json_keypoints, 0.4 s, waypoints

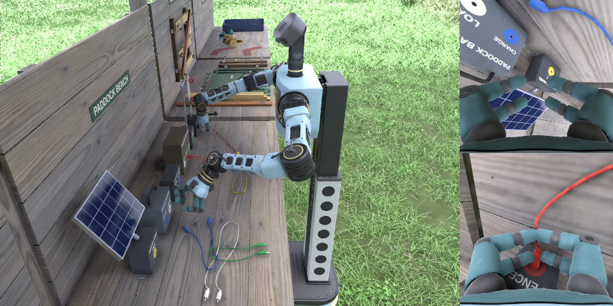R 511 -473 32, 0 -39 -92, -16 91 -38, 0, tips 19 -5 107, 19 5 107, -19 12 107, -19 -10 107. L 491 434 145, 63 31 -71, -66 69 -29, 25, tips 19 21 109, 19 -21 109, -19 -21 109, -19 21 109. Base. Camera 234 1497 977, 6 -87 -49, -100 -5 -4
{"right": {"points": [510.5, -425.9, 142.1, 512.7, -481.6, 35.4, 509.5, -463.4, 27.7], "thumb": [18.6, -4.6, 107.1], "index": [18.6, 5.2, 107.4], "middle": [-18.6, 12.0, 107.4], "ring": [-18.6, -10.4, 106.7]}, "left": {"points": [414.6, 396.4, 230.0, 475.8, 449.3, 138.5, 505.8, 418.1, 151.7], "thumb": [18.6, 20.9, 108.9], "index": [18.6, -20.5, 109.5], "middle": [-18.6, -20.5, 109.5], "ring": [-18.6, 20.5, 109.5]}, "base": [0.0, 0.0, 0.000]}

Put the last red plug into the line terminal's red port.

{"right": {"points": [511.2, -425.7, 142.8, 515.2, -492.1, 40.6, 508.0, -452.5, 23.9], "thumb": [18.6, -21.0, 108.9], "index": [18.6, 21.4, 108.8], "middle": [-18.6, 21.2, 108.5], "ring": [-18.6, -21.2, 109.0]}, "left": {"points": [414.5, 396.7, 229.9, 475.7, 449.4, 138.4, 505.7, 418.3, 151.6], "thumb": [18.6, 20.4, 109.6], "index": [18.6, -20.7, 109.6], "middle": [-18.6, -20.7, 109.6], "ring": [-18.6, 20.7, 109.6]}, "base": [-0.2, 0.0, 0.000]}
